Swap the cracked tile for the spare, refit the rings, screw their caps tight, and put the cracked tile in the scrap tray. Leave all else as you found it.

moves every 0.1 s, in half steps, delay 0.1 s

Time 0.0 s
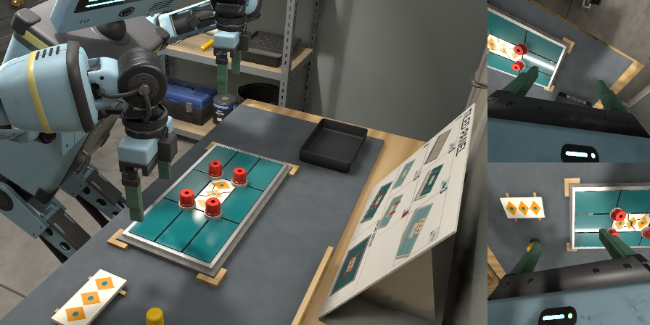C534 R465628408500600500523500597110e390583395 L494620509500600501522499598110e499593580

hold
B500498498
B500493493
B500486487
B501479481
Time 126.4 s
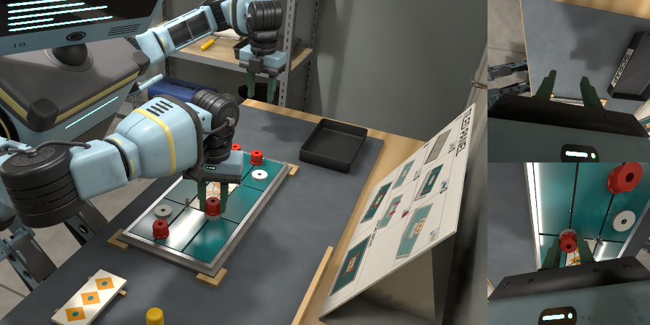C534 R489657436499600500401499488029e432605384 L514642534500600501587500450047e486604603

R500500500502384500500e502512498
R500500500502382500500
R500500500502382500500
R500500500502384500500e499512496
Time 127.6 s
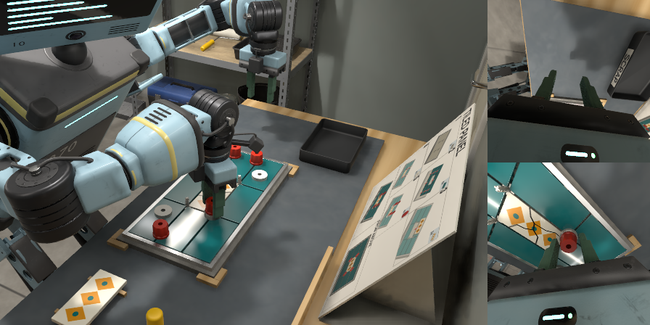C534 R489656436500600500548500412038e433611384 L514642534500600501587500450047e486604603

R500500500500594500500e498488502
R500500500500616500500
R500500500500618500500e498484502
R500500500500620502500
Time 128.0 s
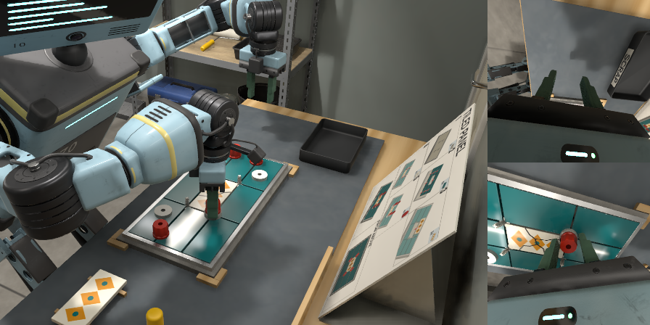C534 R489656436500600500481500402038e433609384 L514642534500600501587500450047e486605603

R500498500500620502500
R500500500500620500500e498490500
R500500500500618500500
R500500500500620500500e496484501
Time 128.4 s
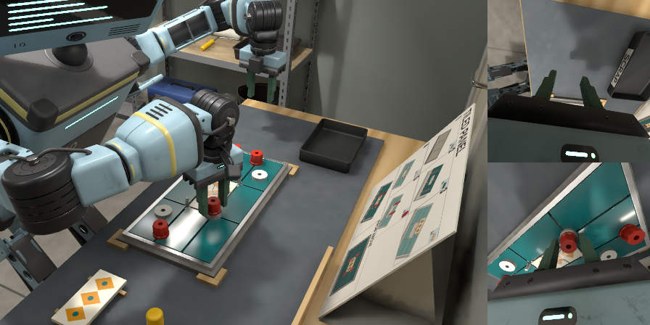C534 R489656436500600500412500453038e432607384 L514642534500600501587500450047e486604603

R500502500500620500500
R500500500500620500500e499482504
R500500500500620502500
R500498500500620500500e499484504
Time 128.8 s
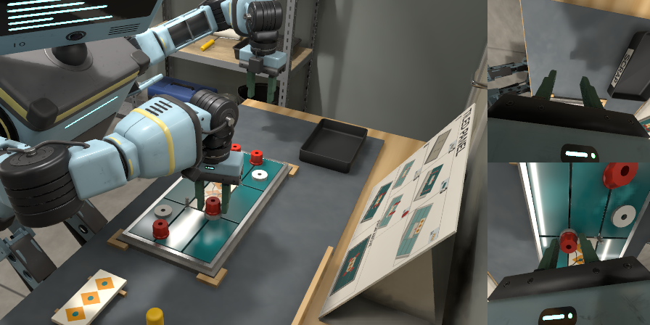C534 R489656436500600500408500540038e432603384 L514642534500600501587500450047e486604603

R500500500500618500500e497480505
R500500500500618500500
R500500500500620500500e497482505
R500500500500620500500
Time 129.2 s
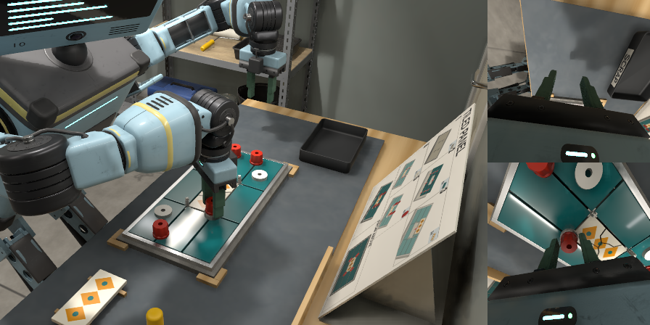C534 R489657436500600500473500596038e431599385 L514642534500600501587500450047e486605603

R500500500500620500500e495478505
R500500500502618500500
R500498500502620500500e495476507
R500500500500618500500
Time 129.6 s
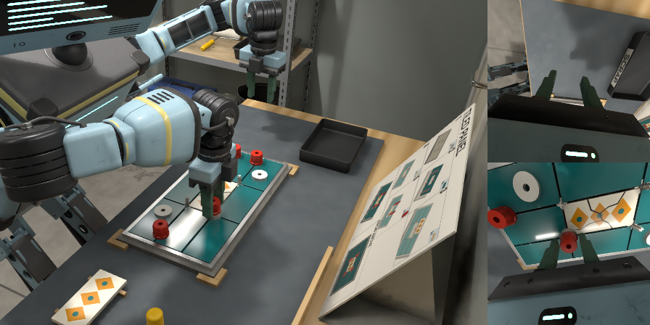C534 R489657436500600500558500581038e430595386 L514642534500600501587500450047e486604603

R500500500500618500500
R498500500500620500500e496478509
R500500500500620500500
R500498502500620500500e494472513
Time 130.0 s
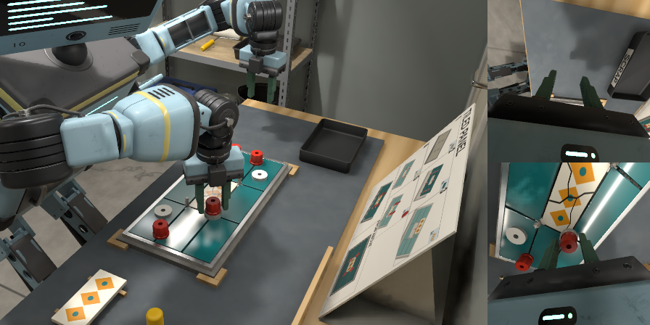C534 R489656436500600500600500506038e429590388 L514642534500600501587500450047e486605603

R500500500500612500461
R500500500500568500500
R500500500502524500500
hold
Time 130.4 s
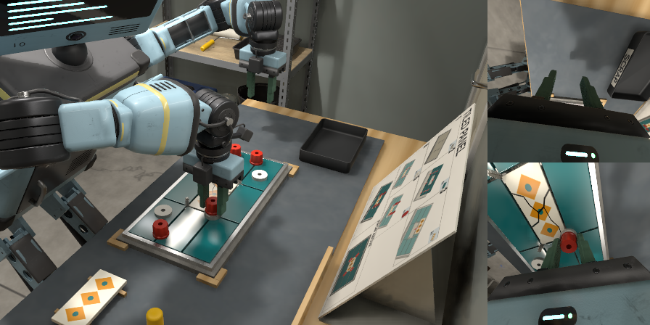C534 R489656436499600500584500445029e429587390 L514642534500600501587500450047e486605603

hold
hold
R500500500500450500500e502506498
R500500500500400500500
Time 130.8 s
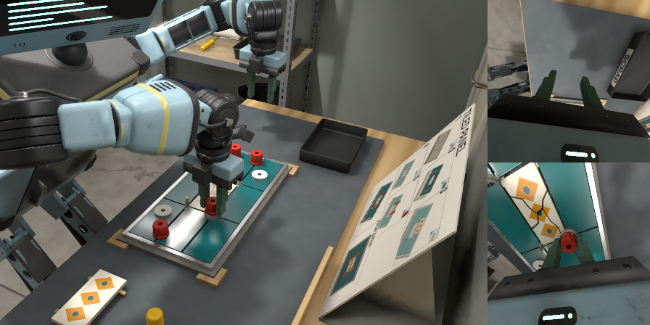C534 R489656436500600500590500457029e429587390 L514642534500600501587500450047e486605603

R500500500500382500500
R500500500500382500500e504522489
R500500500500382500500
R500500500500382500500
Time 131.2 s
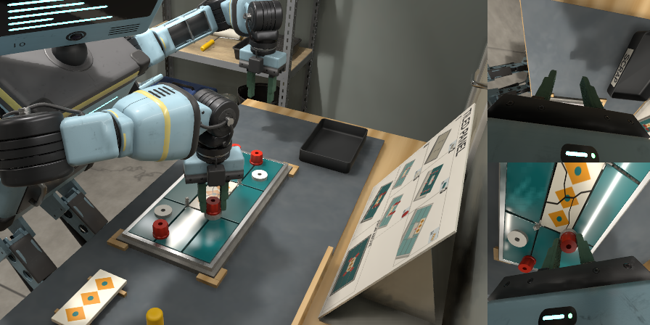C534 R489656436499600500591501542029e430593387 L514642534500600501587500450047e486604603

R500500500500380500500e502524489
R500500500500380500500
R500500500500382500500e503516495
R500500500500380500500
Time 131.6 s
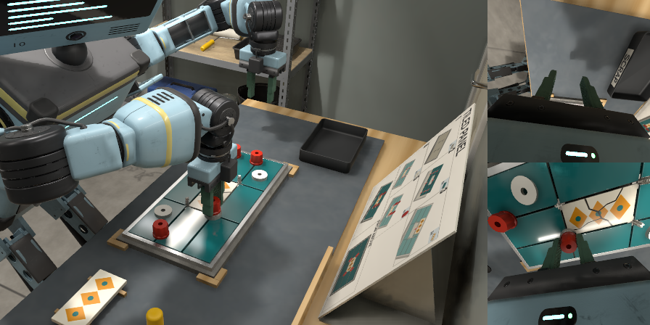C534 R489656436499600500524500597029e431598386 L514642534500600501587500450047e486604603

R500500500500380500500e503518495
R500500500502382500500
R500500500500382500500e501514496
R500500500500380500500
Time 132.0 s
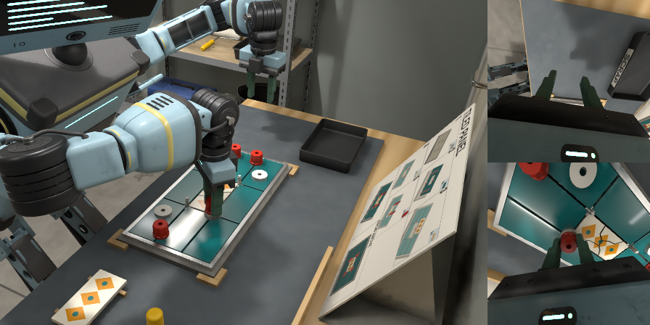C534 R489656436499600500439500579029e431601385 L514642534500600501587500450047e486605603

R500500500502380500500
R500500500502382500500e501516496
R500500500500382500500
R500500500500380500500e502512498
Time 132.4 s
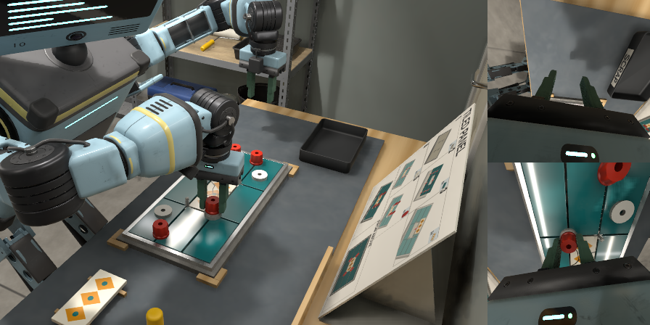C534 R489656436499600500400499503029e432605384 L514642534500600501587500450047e486605603

R500500500500380500500
R500500500500380500500e502508500
R500500500500380500500
R500500500500380500500
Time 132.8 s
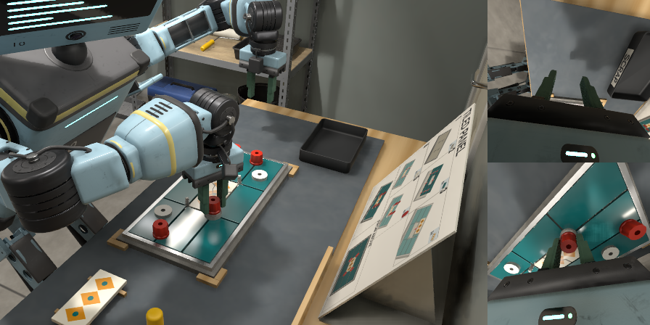C534 R489656436500600500435499424029e433608384 L514642534500600501587500450047e486604603

R500500500500380500500e502510500
R500500500500382500500
R500500500500382500500
R500500500500388500514e500508498
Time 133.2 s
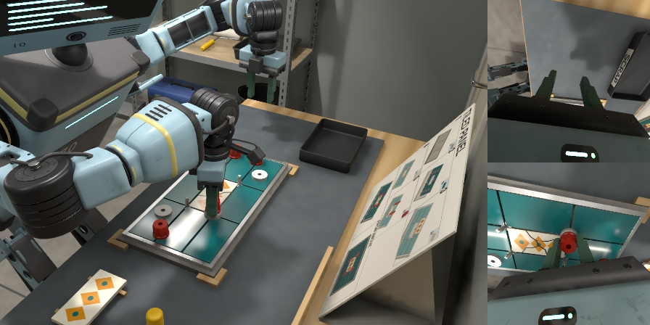C534 R489656436500600500518500402029e433611384 L514642534500600501587500450047e486605603

R500500500500430500510
R500500500500474500500
hold
R500500500500508500500
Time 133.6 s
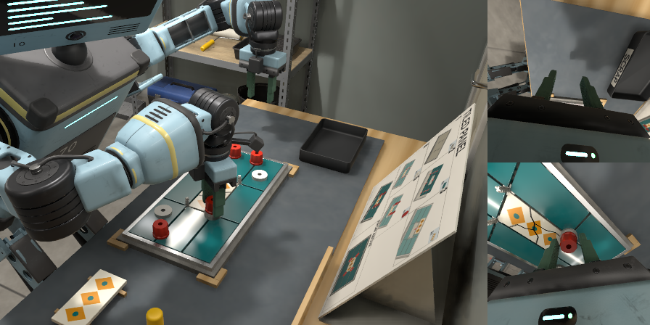C534 R489656436500600500548500412039e433611384 L514642534500600501587500450047e486604603

R500500500500550500500
R500500500500594500500e498492500
R500500500500616500500
R500498500500618500500e496488499
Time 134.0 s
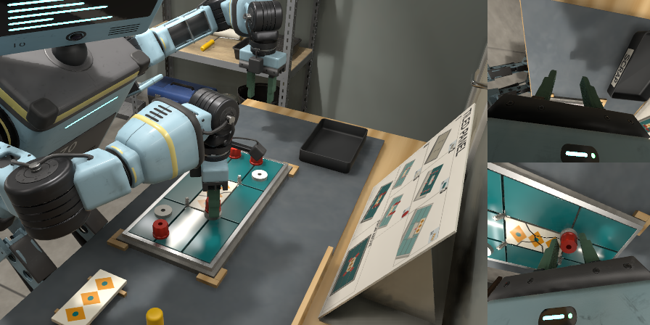C534 R489656436499600500492500400039e433610384 L514642534500600501587500450047e486605603

R500498500500620500500
R500500500500620500500e496488499
R500502500500618500500
R500500500500618500500e496484501
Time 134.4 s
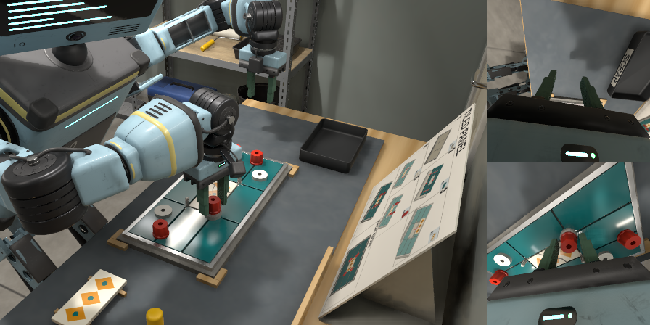C534 R489656436500600500418500443039e432607384 L514642534500600501587500450047e486604603

R500500500500620500500
R500498500500620500500e496486501
R500500500500620502500
R500500500500620500500e496482503
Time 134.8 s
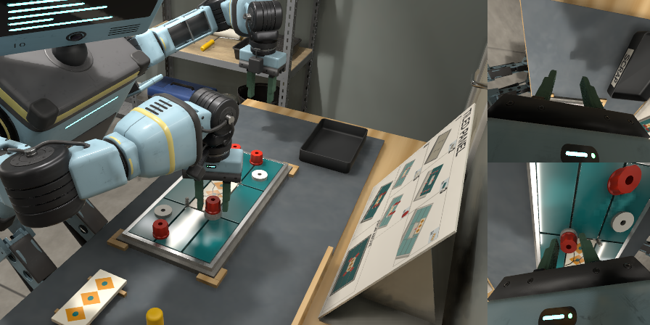C534 R489656436499600500408499540039e432604384 L514642534500600501587500450047e486605603

R500500500500620500500
R498500500500618500500e496482503
R500500500500618500500
R500500500500620500500e495480503
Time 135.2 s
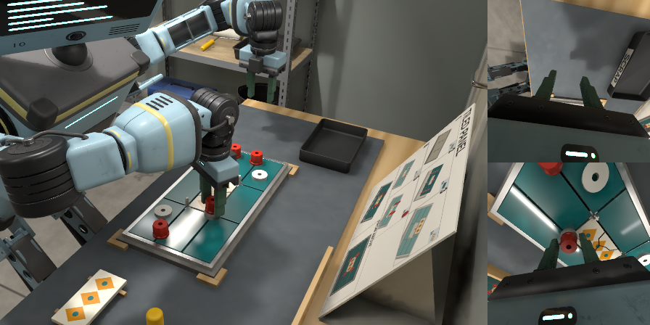C534 R489656436500600500462500593039e431600385 L514642534500600501587500450047e486604603

R500500500502620500500
R500498500500620500500e495478505
R500500500500618500500
R500500500500620500500e495476507
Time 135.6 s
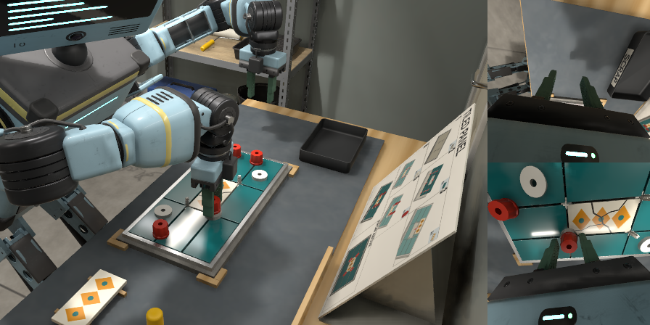C534 R489656436500600500548500588039e430596386 L514642534500600501587500450047e486604603

R500500500500620500500
R500498500500620500500e496476509
R500500500502618500500
R500500500500620500500e496476511
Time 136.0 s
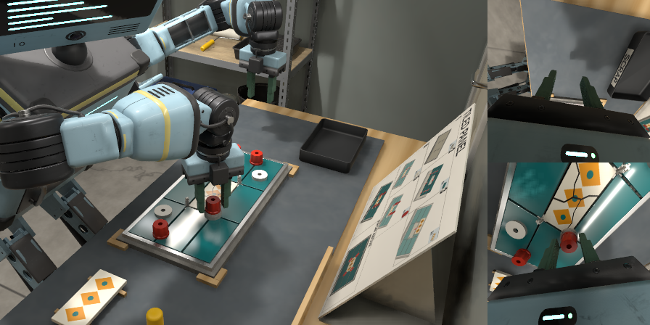C534 R489656436500600500599500517039e429591388 L514642534500600501587500450047e486604603

R500500500500620500500
R500500502500612500461e494474513
R500500500500568500500
R500500500500524500500
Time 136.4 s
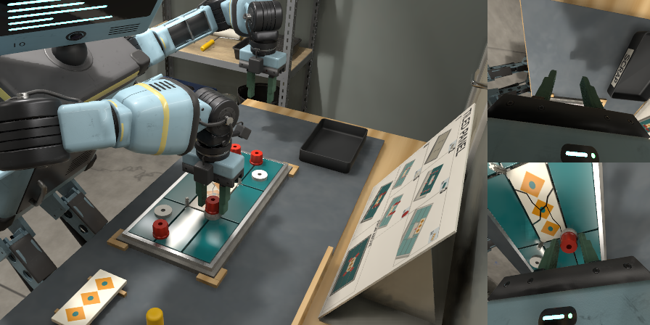C534 R489656436499600500584500446029e428587390 L514642534500600501587500450047e486605603

hold
hold
hold
R500500500500450500500
R500498500500402500500e506524489
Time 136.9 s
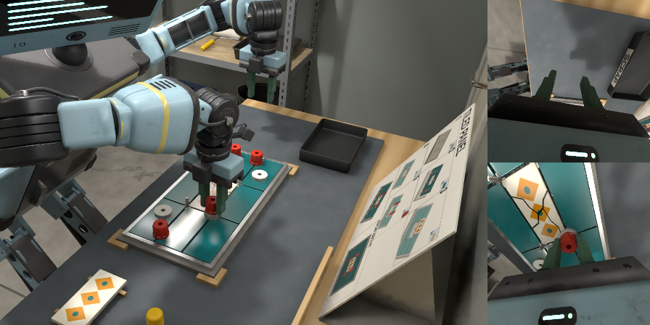C534 R489656436500600500585500448029e429588390 L514642534500600501587500450047e486605603

R500498500500382500500e504524487
R500498500500380500500
R500498500500380500500e504522491
R500498500500382500500
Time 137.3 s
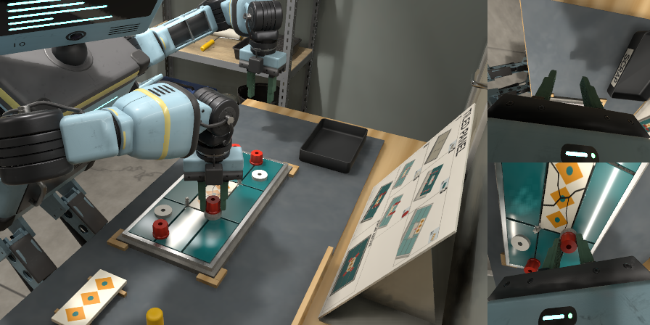C534 R489656436499600500595501532029e430593387 L514642534500600501587500450047e486604603

R500498500500382500500e505522493
R500498500500380500500e503518493
R500498500500380500500
R500498500500380500500e503520493
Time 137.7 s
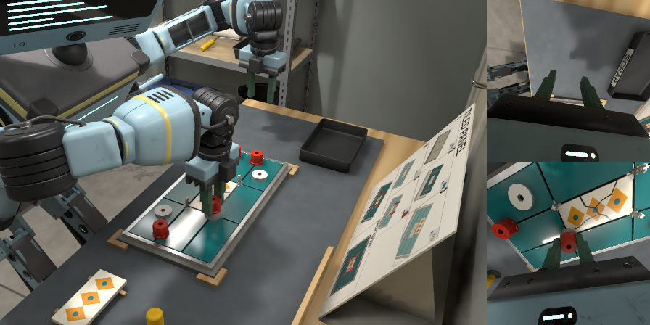C534 R489656436499600500534500594029e431598386 L514642534500600501587500450047e486604603

R500498500502382500500
R500498500500380500500e501514496
R500498500500380500500
R500498500500380500500e504516497
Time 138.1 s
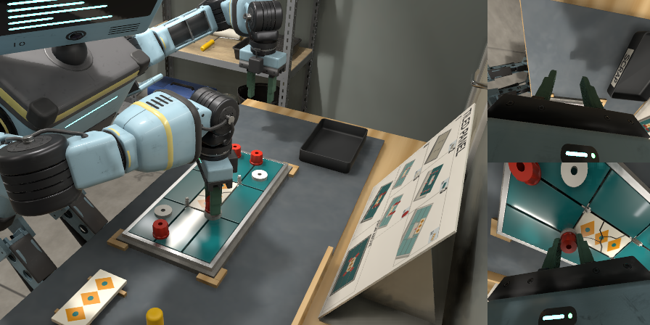C534 R489655436499600500449500586029e431602385 L514642534500600501587500450047e486605603

R500498500500380500500
R500498500500380500500e502512498
R500498500500382500500
R500498500500380500500e502512498
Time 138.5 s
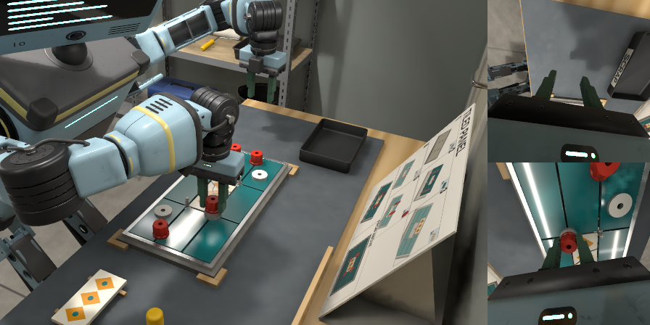C534 R489655436500600500401500514029e432605384 L514642534500600501587500450047e486605603

R500498500500380500500
R500500500500380500500e502510500
R500500500500382500500
R500500500500382500500e502508500
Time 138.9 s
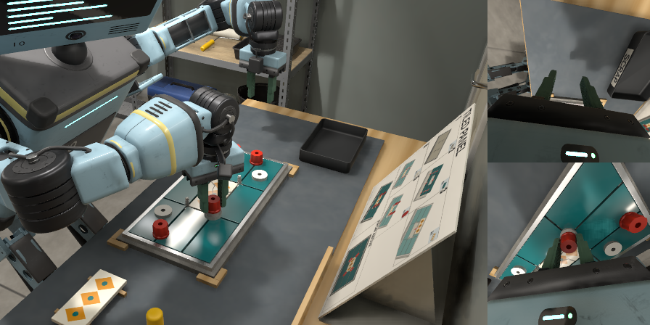C534 R489655436500600500427500432029e433608384 L514642534500600501587500450047e486605603

R500500500500382500500
R500500500500380500500
R500500500500380500500e502512500
R500500500500388500515
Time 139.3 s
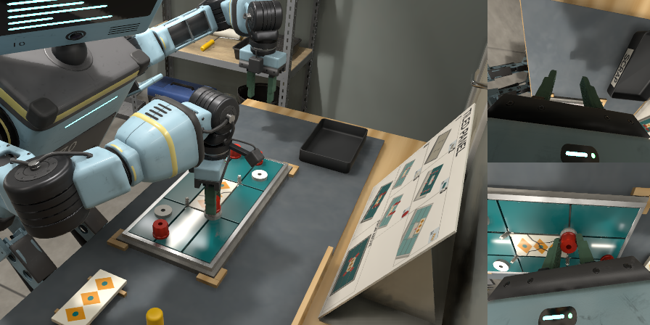C534 R489655436500600500518500402029e433610384 L514642534500600501587500450047e486605603

R500500500500430500510
hold
R500500498500496500500
R500500500500508500500
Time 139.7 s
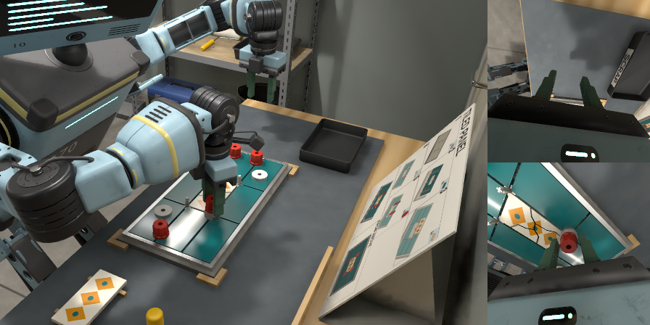C534 R489655436499600500547500412039e433611384 L514642534500600501587500450047e486605603

R500500500500550500500e498492500
R500500500500594500500
R500498500500616500500e496488499
R498500500500618500500
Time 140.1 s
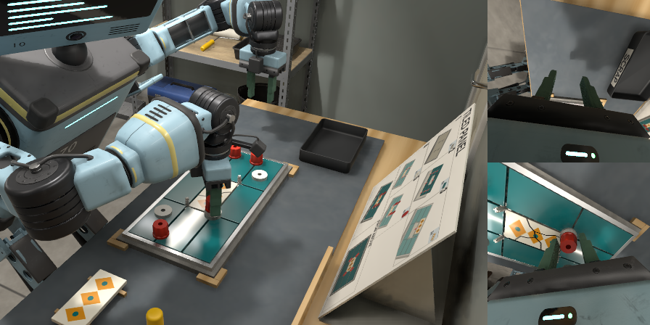C534 R489655436500600500503500400039e433610384 L514642534500600501587500450047e486605603

R500500500500620500500e496488499
R500500500500620500500
R500500500500620500500e496482501
R500500500500620500500
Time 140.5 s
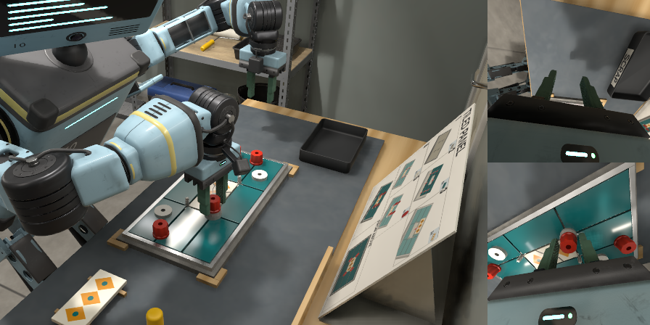C534 R489655436500600500424500435039e432607384 L514642534500600501587500450047e486605603

R500500500500620500500
R500500500500618502500e499484504
R500500500500620500500
R500498502500620500500
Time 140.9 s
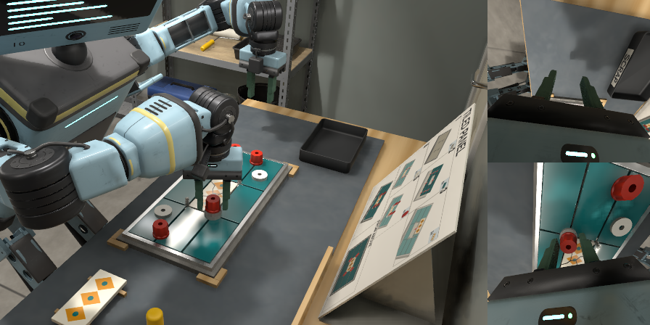C534 R489655436500600500404500529039e432604384 L514642534500600501587500450047e486605603

R500500500500620500500e499484504
R500500500500618500500
R500500500500618500500e497480505
R500500500502620500500
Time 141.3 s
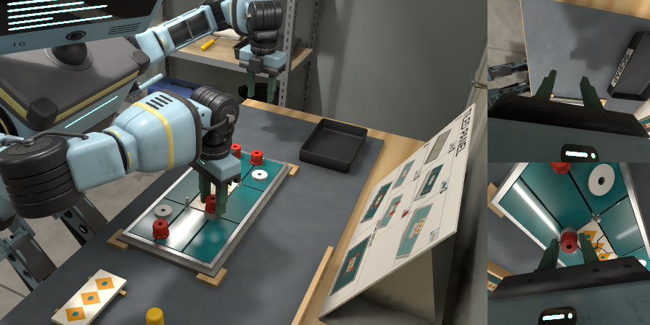C534 R489655436500600500452500588039e431600385 L514642534500600501587500450047e486604603

R500500500502620500500e495480503
R500500500500620500500
R500500500500620502500
R500500500500620500500e495478507
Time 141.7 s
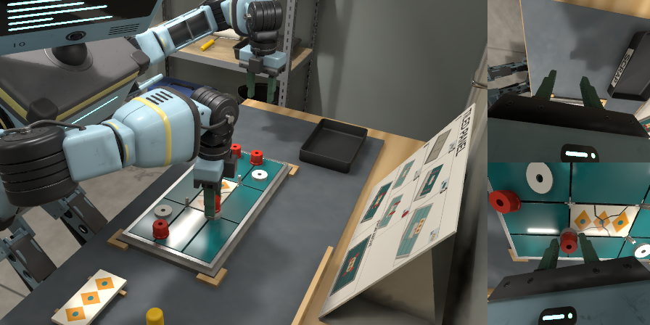C534 R489655436500600500539500592039e430597386 L514642534500600501587500450047e486605603

R500500500500620500500
R500498500500618500500e494472509
R500500500500618500500
R500500500500620500500
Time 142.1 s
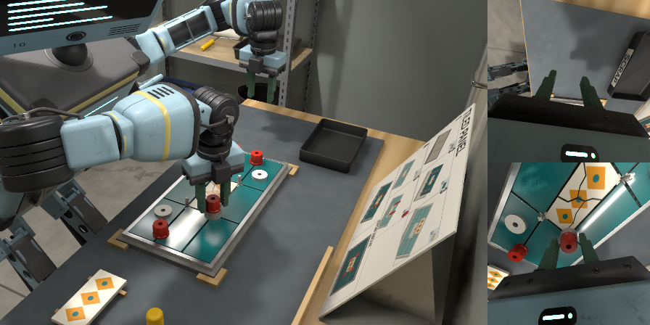C534 R489655436500600500596500527039e429591388 L514642534500600501587500450047e486604603

R498500500500620500500e494476509
R500500500500612500461
R500500502500570500500
R500500500
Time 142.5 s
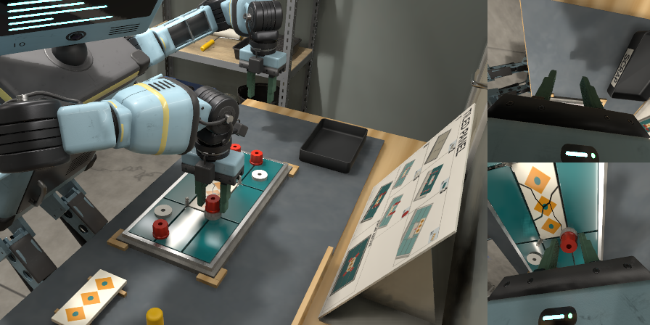C534 R489655436499600500585500448030e429587390 L514642534500600501587500450047e486605603

hold
hold
R500498500500500500500
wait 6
R500496500500450500500e499504496
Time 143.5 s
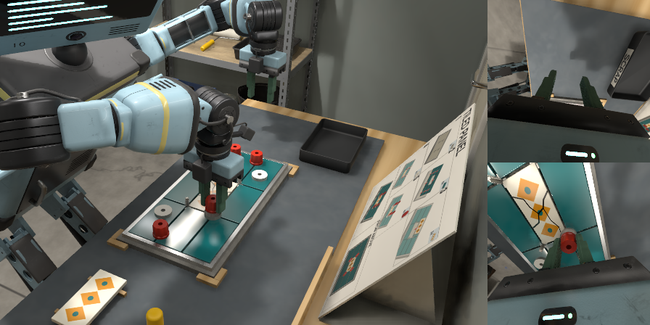C534 R489655436499600500583500444027e429587390 L514642534500600501587500450047e486605603

R500496500500400500500
R500496500500382500500e504522489
R500496500502382500500
R500496500500380500500e502522489
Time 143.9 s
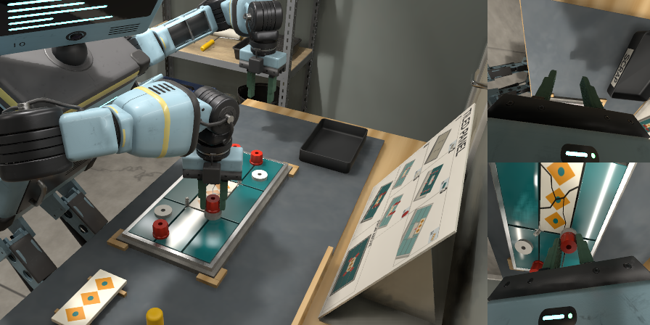C534 R489655436499600500598501521027e429592388 L514642534500600501587500450047e486604603

R500496500500380500500
R500496500502380500500e502520491
R500496500500382500500
R500496500500382500500
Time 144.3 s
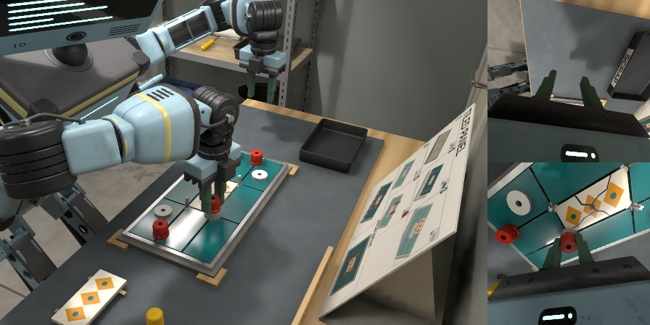C534 R489655436499600500545501589027e430596386 L514642534500600501587500450047e486605603

R500496500502380500500e503518493
R500496500500380500500
R500496500500380500500e504514497
R500496500502380500500
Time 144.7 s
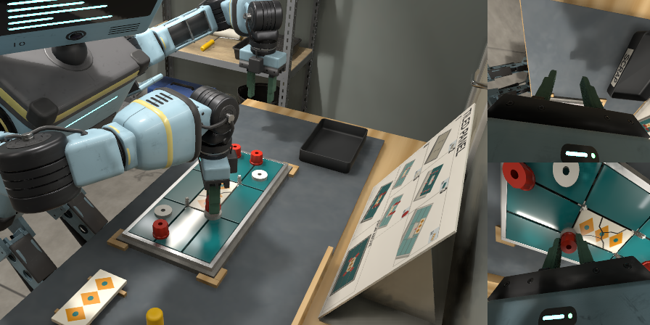C534 R489655436499600500459500591027e431601385 L514642534500600501587500450047e486604603

R500496500500382500500e501516496
R500496500500382500500
R500496500500380500500e502512498
R500496500500380500500
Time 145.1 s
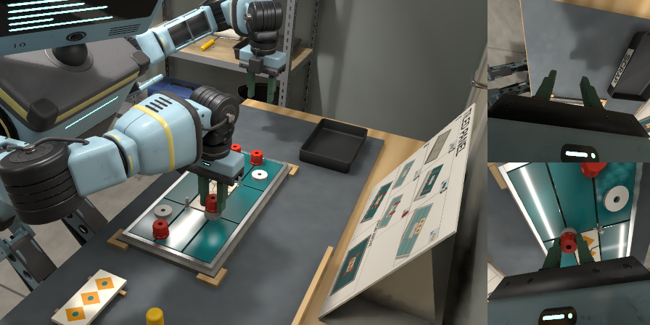C534 R489655436500600500403500525027e432604384 L514642534500600501587500450047e486605603

R500496500500380500500e502512498
R500496500500380500500
R500496500500380500500e502508500
R500496500500380500500
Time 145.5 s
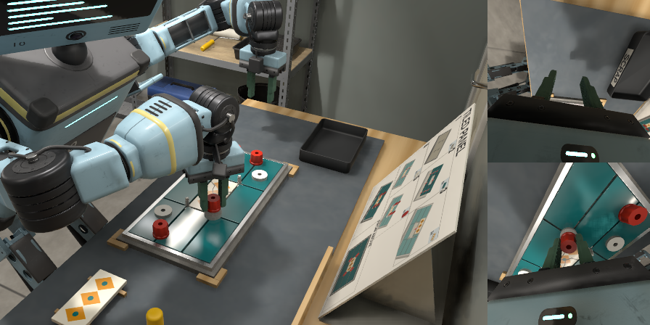C534 R489655436499600500419500441027e433607384 L514642534500600501587500450047e486604603

R500496500500380500500e502510500
R500496500500380500500
R500496500500380500500e500508498
R500496500500380500500
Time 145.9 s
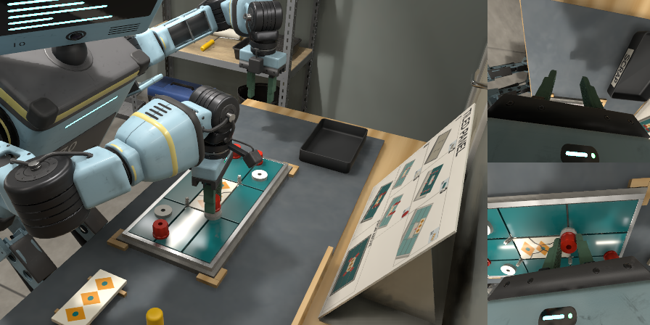C534 R489655436499600500496500400027e433610384 L514642534500600501587500450047e486604603

R500496498500390500515
R500496498500432500511e502504498
R498500500500474500500
hold
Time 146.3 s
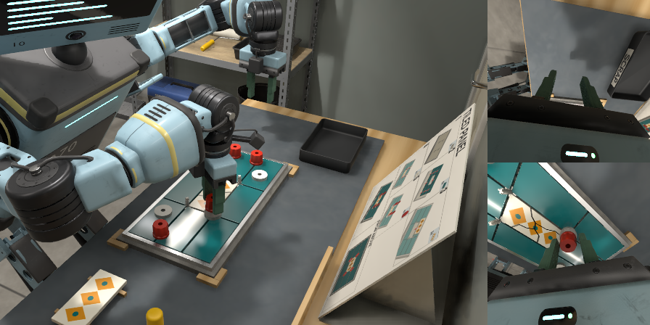C534 R489654436500600500548500412038e433611384 L514642534500600501587500450047e486604603

R500500500500508500500
R500500500500548500500
R500500500500590500500e496490499
R500500500500610500500
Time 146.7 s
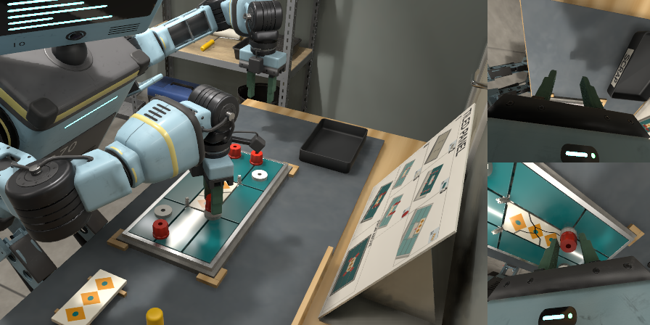C534 R489654436500600500515500401038e433610384 L514642534500600501587500450047e486605603

R500500500500614500500e498484502
R500500500500616500500
R500500500500620500500
R500500500502620502500e498490500
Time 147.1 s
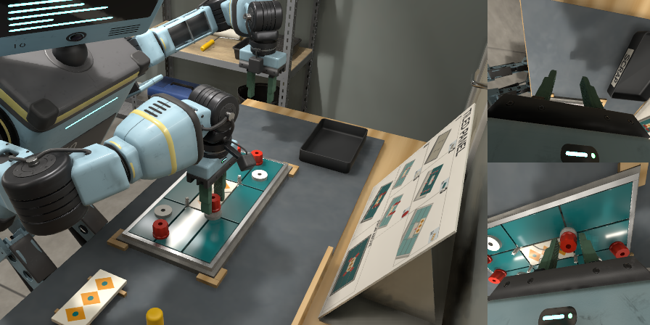C534 R489654436500600500434500425038e433608384 L514642534500600501587500450047e486605603

R500500500500620500500
R500500500500620500500e496484501
R500502502500618500500
R500500500500620500500e499482504
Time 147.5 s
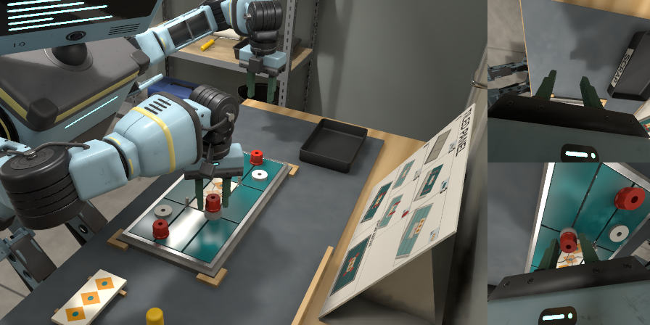C534 R489654436500600500400500504038e432605384 L514642534500600501587500450047e486604603

R500500500500620502500
R500498500500620500500e496484503
R500500500500620500500
R500498500500620500500e497480505
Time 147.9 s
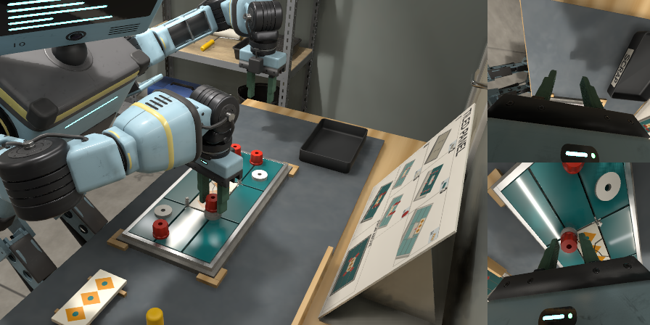C534 R489654436500600500441500581038e431602385 L514642534500600501587500450047e486605603

R500500500500620500500
R500500500500620500500e495480503
R498500500502620500500
R500500500502620500500e495478505
